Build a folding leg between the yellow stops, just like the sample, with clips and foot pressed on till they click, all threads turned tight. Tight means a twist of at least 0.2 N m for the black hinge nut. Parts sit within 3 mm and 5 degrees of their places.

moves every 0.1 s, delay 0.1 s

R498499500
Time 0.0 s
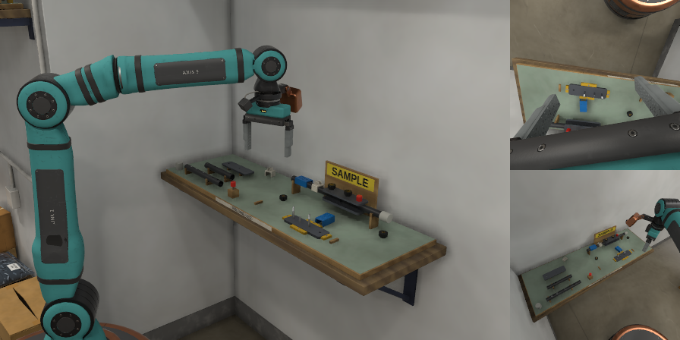C519 R508607591500600500414500552110

R495501508502497499500
R489505521505494498500
R481510538508489496500
R475515552511484494500
R471519562513481494500
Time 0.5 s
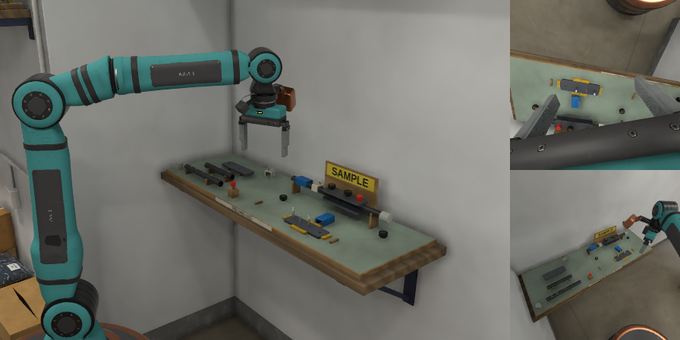C519 R504610600503600506410500543110

R469521566513480494483
R468523567512480494500
R467524567512479494471
R467525567511479495500
R468526567510479496482
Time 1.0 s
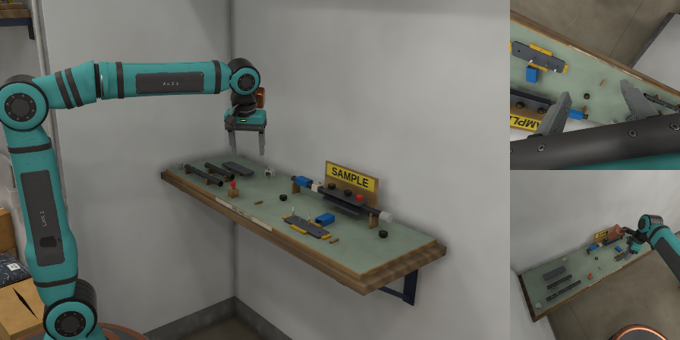C519 R493620626507597523402503517071

R468527567509480497500
R468528567509480498489
R468528566508480499500
R468529566508480500494
R469530565507480500500
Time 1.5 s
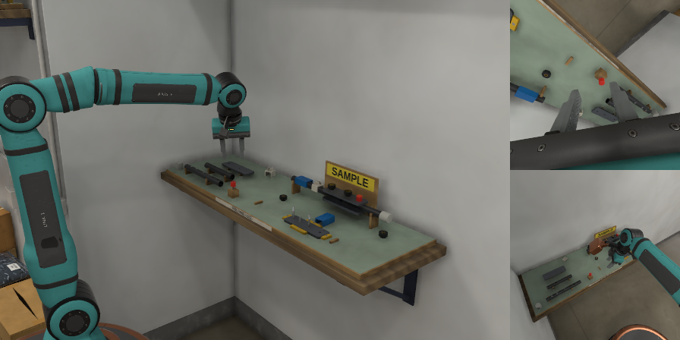C519 R481631651502594534401505491037

R469532565507480501500
R469533564506480502500
R469533564506480503500
R470534563506480504500
R470534563506480504500
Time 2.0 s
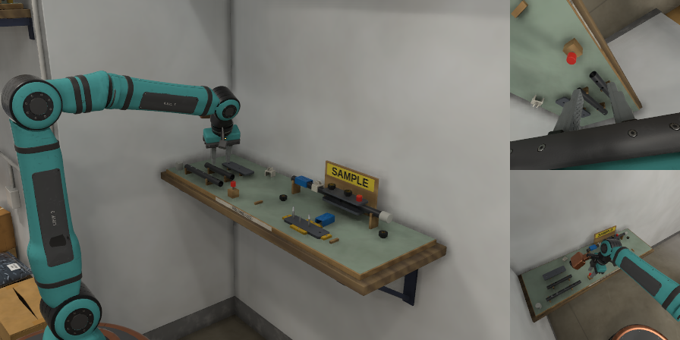C519 R470643676490591540406505465037

R470535562506480505500
R470536561505480506500
R474533554505482507500
R478527544504485506500
R485518530503490505500
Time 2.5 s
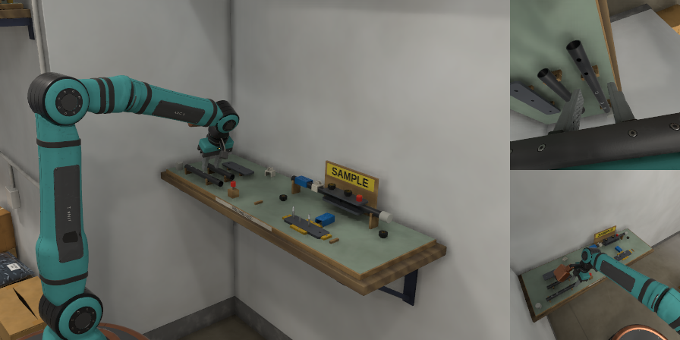C519 R459657699473587540418501443037

R491509517
hold
hold
hold
hold
hold
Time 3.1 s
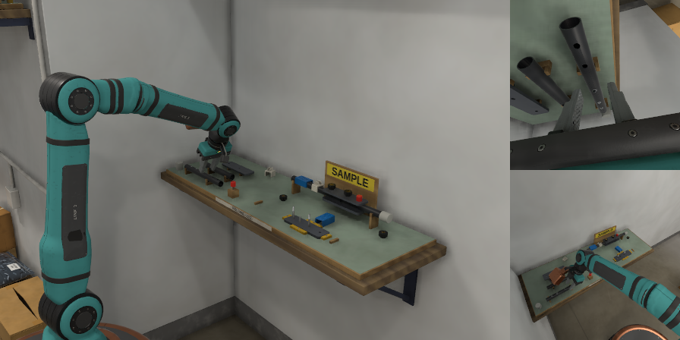C519 R457659703469586540420500439037

hold
R499499499
R499498499
hold
R499498499
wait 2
R498506504
R496514508501500499500
R495519511
R494519510
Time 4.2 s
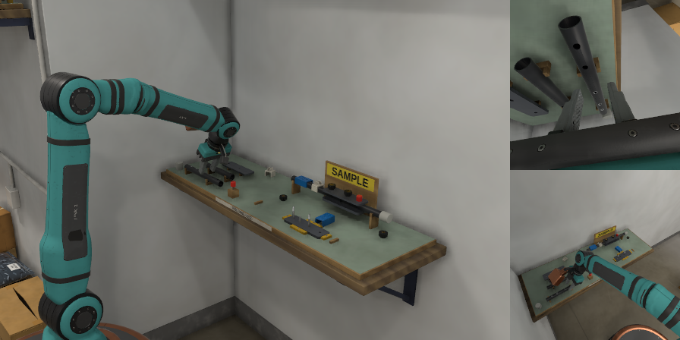C519 R457663705469586541420501439037

R494516508
R494514507
R495509505
hold
hold
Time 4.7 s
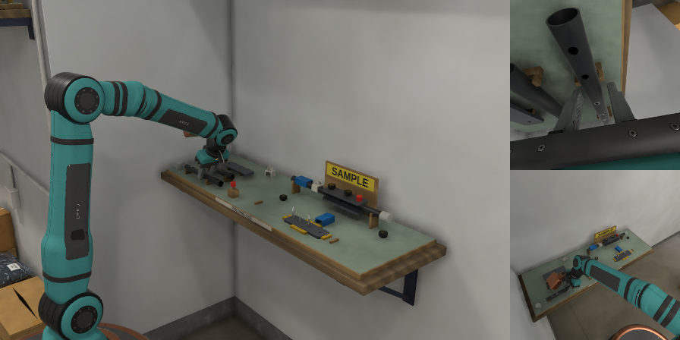C519 R455668708470586541421501439037

R499499499500500500463
hold
hold
hold
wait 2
R500485499
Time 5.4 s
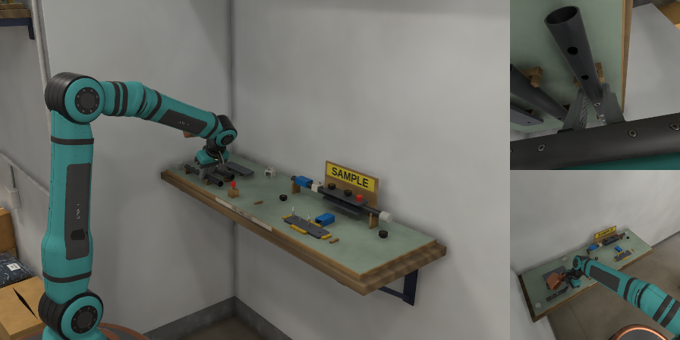C519 R455668708470586541421501439022

R502472496
R512460486
R523458473
R535465460
R543474451
